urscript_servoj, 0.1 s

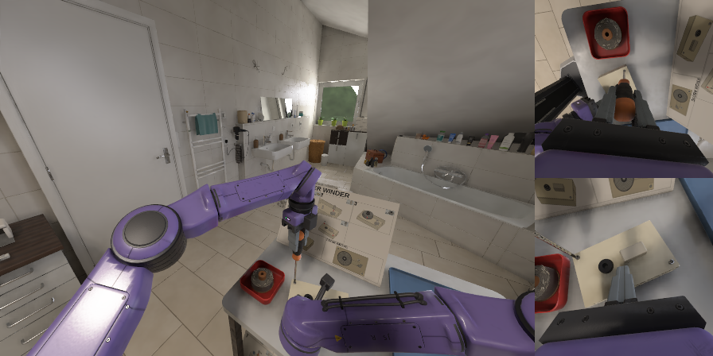R joints 107 18 69 116 24 108 86, 487 -40 56, 65 -21 -73, -32 -95 -1, 0. L joints 119 8 71 60 84 114 63, 568 28 210, 0 0 -100, 79 -61 0, 29. Torso joints 687. Base. Camera 138 21 591, 90 21 -38, 23 -97 0
servoj([1.8590, 0.3226, 1.2036, 2.0324, 0.4230, 1.8788, 1.4998]) # right
rq_move(255) # right
servoj([2.0778, 0.1401, 1.2433, 1.0495, 1.4690, 1.9855, 1.0975]) # left
rq_move(177) # left
set_torso([0.687])
set_base([0.000, 0.000, 0.0000])

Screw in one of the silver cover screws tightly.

servoj([1.8401, 0.3244, 1.1972, 2.0208, 0.4271, 1.8641, 1.4983]) # right
servoj([2.0645, 0.1326, 1.2547, 1.0279, 1.4513, 2.0006, 1.7236]) # left
rq_move(255) # left
set_base([0.000, 0.000, -0.0002])
